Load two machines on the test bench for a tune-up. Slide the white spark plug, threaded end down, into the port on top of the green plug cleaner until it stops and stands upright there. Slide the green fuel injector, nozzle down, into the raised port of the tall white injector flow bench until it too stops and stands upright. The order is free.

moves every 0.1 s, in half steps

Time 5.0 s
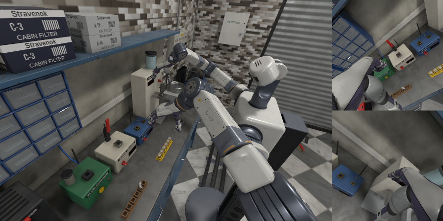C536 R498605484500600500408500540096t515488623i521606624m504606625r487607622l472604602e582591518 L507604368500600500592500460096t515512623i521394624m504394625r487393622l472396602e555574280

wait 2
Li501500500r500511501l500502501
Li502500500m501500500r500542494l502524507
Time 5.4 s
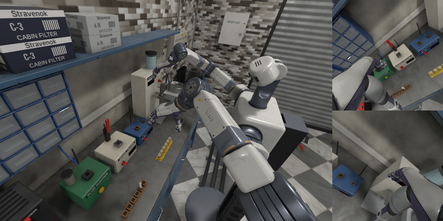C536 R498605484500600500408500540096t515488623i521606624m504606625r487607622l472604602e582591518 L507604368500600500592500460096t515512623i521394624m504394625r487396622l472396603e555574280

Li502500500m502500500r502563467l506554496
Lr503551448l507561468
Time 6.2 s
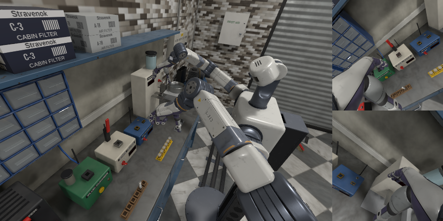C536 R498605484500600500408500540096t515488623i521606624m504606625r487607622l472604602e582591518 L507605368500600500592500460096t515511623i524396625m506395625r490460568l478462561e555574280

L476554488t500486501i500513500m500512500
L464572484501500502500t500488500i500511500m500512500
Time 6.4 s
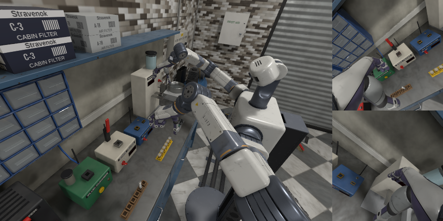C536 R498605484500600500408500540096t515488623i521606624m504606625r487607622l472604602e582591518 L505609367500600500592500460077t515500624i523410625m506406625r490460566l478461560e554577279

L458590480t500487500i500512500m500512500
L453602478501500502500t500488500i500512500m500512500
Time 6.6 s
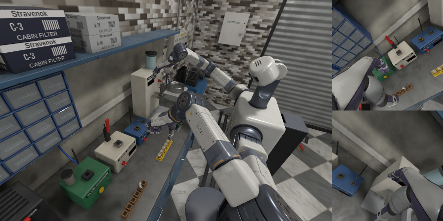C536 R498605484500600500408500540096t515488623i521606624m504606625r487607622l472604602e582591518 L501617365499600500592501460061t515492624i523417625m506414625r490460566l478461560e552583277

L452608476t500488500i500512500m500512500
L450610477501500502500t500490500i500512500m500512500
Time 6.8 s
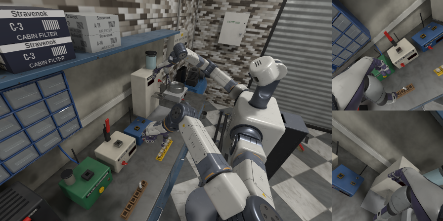C536 R497605484500600500408500540096t515488623i521606624m504606625r487607622l472604602e582591518 L497627363499600501592501460046t515485624i523425625m506421625r490460566l478461560e550592275

L450608477501500504500t500491500i500505500m500512500
L450608477t500492500i500505500m500505500
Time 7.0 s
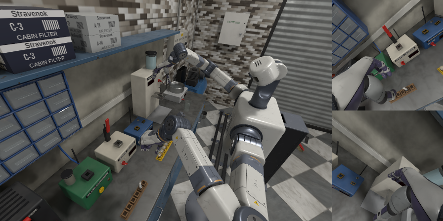C536 R498605484500600500408500540096t515488623i521606624m504606625r487607622l472604602e582591518 L492638360499600501592502460034t515479624i523431625m506429625r490460566l478461560e548601274

L453610478t500497500i500502500m500504500
L458612480i500501500m500501500
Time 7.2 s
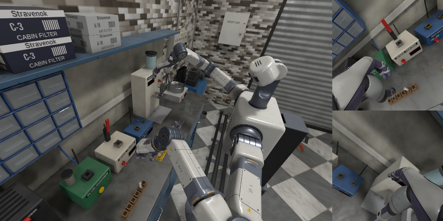C536 R497605484500600500408500540096t515488623i521606624m504606625r487607622l472604602e582591518 L487648358498600501592502460028t515475625i523433625m506431625r490460566l478461560e548610273

L466614483499500503500t501493498i500504499m500506498r500500499l501499499e502552499
L472614487500500504500t500499500i500501500m500501500e502516499
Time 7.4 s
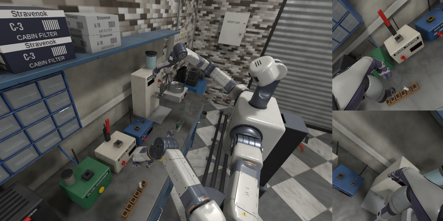C536 R497605484500600500408500540096t515488623i521606624m504606625r487607622l472604602e582591518 L484659356498600501592503460026t515474624i523433625m506433625r490460566l479461560e548615273

L481604490t500492498i500504499m500503499r500500499l500500498e494474500
L487588494t499502501i500498501m501498501r500500501l500501500e482442509
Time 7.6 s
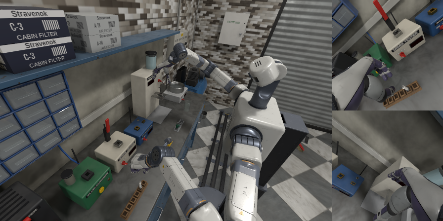C536 R497605484500600500408500540096t515488623i521606624m504606625r487607622l472604602e582591518 L482669355497600501591504460022t515472624i523435625m506435625r490460565l479461559e548614273

L495564498i500498500r500500501l500500501e478448515
L498542501l500500501e483466511
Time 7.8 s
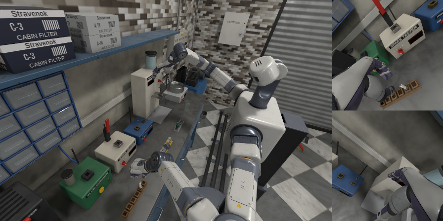C536 R498605484500600500408500540096t515488623i521606624m504606625r487607622l472604602e582591518 L481676355496600501591504460023t515472624i523434625m507434625r490460566l479461559e545608275

L499522503m500499500
hold
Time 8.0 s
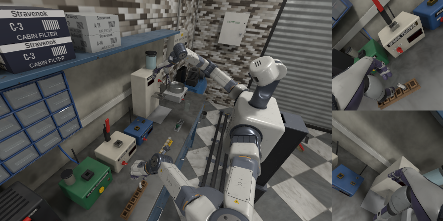C536 R497605484500600500408500540096t515488623i521606624m504606625r487607622l472604602e582591518 L481679355496600501591504460025t515473624i523433625m507433625r490460566l479461560e544606275

L500502500
hold
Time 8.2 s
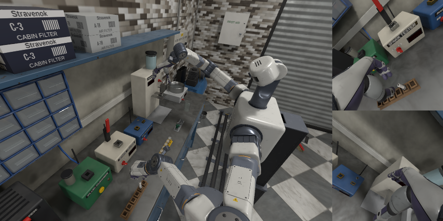C536 R498605484500600500408500540096t515488623i521606624m504606625r487607622l472604602e582591518 L481679355496600501591504460025t515473625i524433625m507433625r490460566l479461560e544605276

hold
L498518501
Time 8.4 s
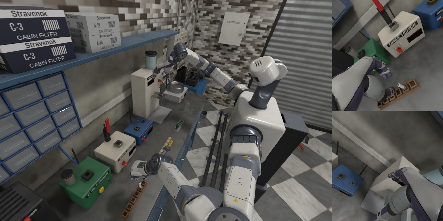C536 R498605484500600500408500540096t515488623i521606624m504606625r487607622l472604602e582591518 L481679355496600501591504460025t515473625i524433625m507433625r490460566l479461560e544605276

L496538500
L494562500
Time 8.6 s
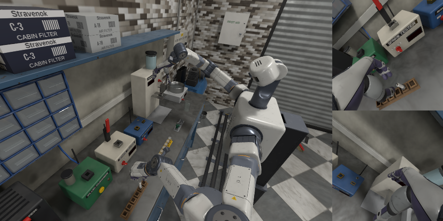C536 R498605484500600500408500540096t515488623i521606624m504606625r487607622l472604602e582591518 L481682355496600501592504460025t515473625i524433625m507433625r490460566l479461560e542604277

L496572500
L499568503
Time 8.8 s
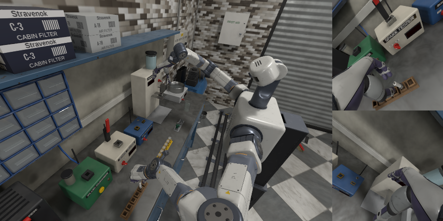C536 R498605484500600500408500540096t515488623i521606624m504606625r487607622l472604602e582591518 L480689355496600501592504460025t515473625i524433625m507433625r490460566l479461560e538602280

L501556502
L501538502
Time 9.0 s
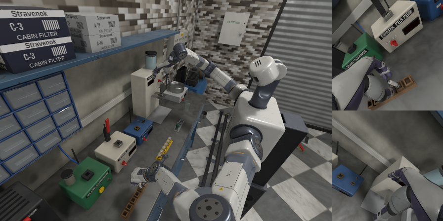C536 R497605484500600500408500540096t515488623i521606624m504606625r487607622l472604602e582591518 L480695355496600501592504460025t515473625i524433625m507433625r490460566l479461560e535603282

L500524500
hold
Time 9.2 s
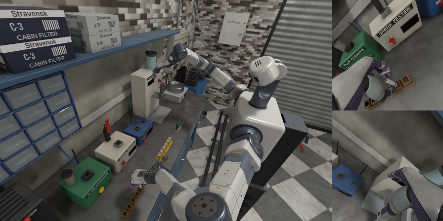C536 R497605484500600500408500540096t515488623i521606624m504606625r487607622l472604602e582591518 L480697355496600501592504460025t515473625i524433625m507433625r490460566l479461560e534603283

hold
hold
Lt500494500i500504500m500505500
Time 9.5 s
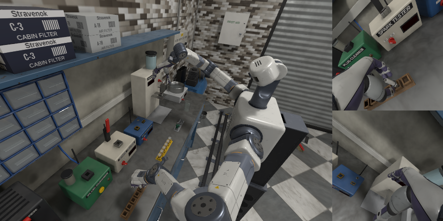C536 R498605484500600500408500540096t515488623i521606624m504606625r487607622l472604602e582591518 L480698355496600501591504460025t515473625i524433625m507433625r490460566l479461560e534604283

hold
Lt500494500i500504500m500505500
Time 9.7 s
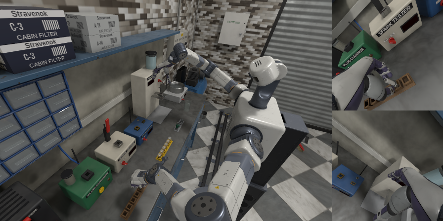C536 R498605484500600500408500540096t515488623i521606624m504606625r487607622l472604602e582591518 L480698355496600501592504460018t515469625i524436625m507437625r490460566l479461560e534604283

Lt500495500i500504500m500505500
Lt500495500i500504500m500505500
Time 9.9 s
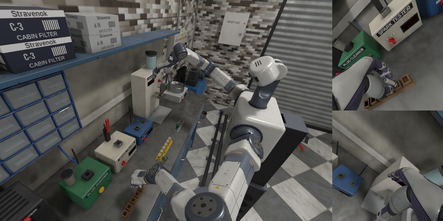C536 R498605484500600500408500540096t515488623i521606624m504606625r487607622l472604602e582591518 L480698355496600501592504460013t515466625i524438625m507439625r490460566l479461560e534604283

Lt500495500i500504500m500505500
Lt500495500i500504500m500505500
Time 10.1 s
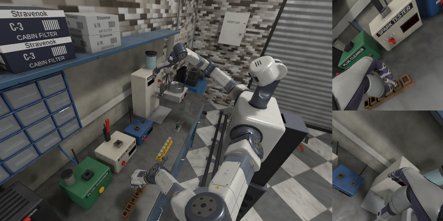C536 R498605484500600500408500540096t515488623i521606624m504606625r487607622l472604602e582591518 L480698355496600501592504460007t515464625i524440625m507442625r490460566l479461560e534604283

Li500504500m500503500
Lt500500499i500505500m500500499
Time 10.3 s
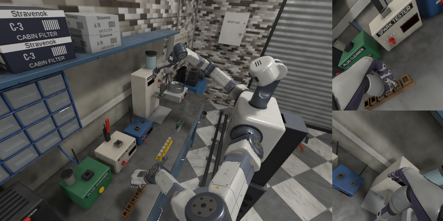C536 R498605484500600500408500540096t515488623i521606624m504606625r487607622l472604602e582591518 L480698355496600501592504460005t515463625i524442625m507443626r490460566l479461560e534604283

Lt500495499i500501500m500502499
Lt501490497i499501499m499505498r500500498l500500499
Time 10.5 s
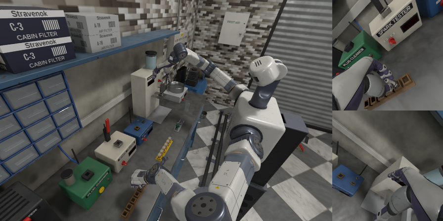C536 R498605484500600500408500540096t515488623i521606624m504606625r487607622l472604602e582591518 L480698355496600501592504460005t515463625i524444626m507443625r490460566l479461560e534604283

Lt501488496i499502498m499506498r500500497l501500497
Lt501490497
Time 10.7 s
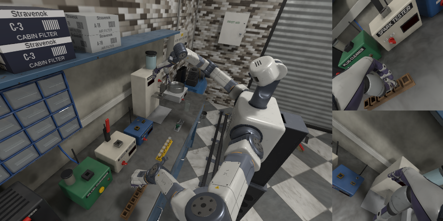C536 R498605484500600500408500540096t515488623i521606624m504606625r487607622l472604602e582591518 L480698355496600501592504460003t515461625i524442625m506444626r490460565l479461559e534604283

Li499505498r500500497l501499497
L500500500r500500497l501500497
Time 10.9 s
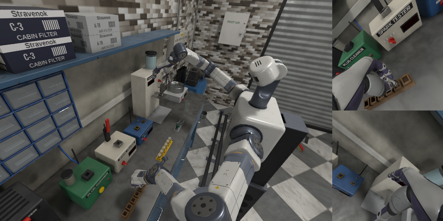C536 R497605484500600500408500540096t515488623i521606624m504606625r487607622l472604602e582591518 L480698355496600501592504460002t515460624i524441625m506445625r490460563l479461557e534604283

Lr500500497l500500498
Lr500500497l500500498
